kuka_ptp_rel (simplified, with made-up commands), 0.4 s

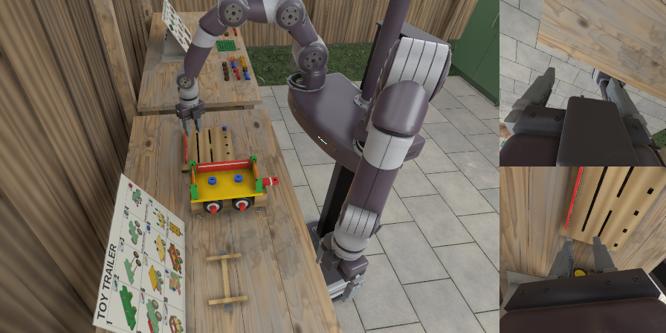R joints 20 34 42 76 1 29 -126, 444 -327 924, -1 1 -100, -97 -25 0, 36. L joints 41 37 5 121 0 17 -40, 319 411 981, 0 0 -100, 1 -100 0, 94. Torso joints 808. Base. Camera 673 668 1693, -31 -65 -69, -91 41 3

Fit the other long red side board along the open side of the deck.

R: PTP_REL {A1 9.00, A2 15.64, A3 -5.37, A4 -13.67, A5 0.15, A6 3.00, A7 14.05}
L: PTP_REL {A1 0.06, A2 0.00, A3 0.00, A4 0.01, A5 0.06, A6 -0.01, A7 -0.11}
L: GRIP(94.0)
